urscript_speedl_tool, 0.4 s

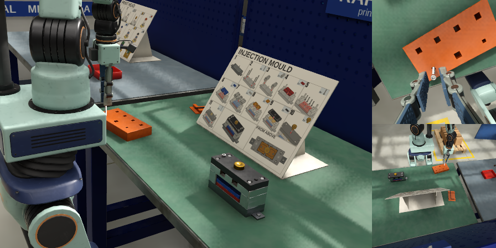R -226 456 1263, 0 100 0, 47 0 -88, 23. Base. Camera 548, 3 39 92, 100 -8 0

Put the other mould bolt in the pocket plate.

speedl(in_tool([0.001, -0.001, 0.001, -0.01, -0.01, 0.01]), a=5)
rq_move(254)
set_base([0.000, 0.000, 0.000])
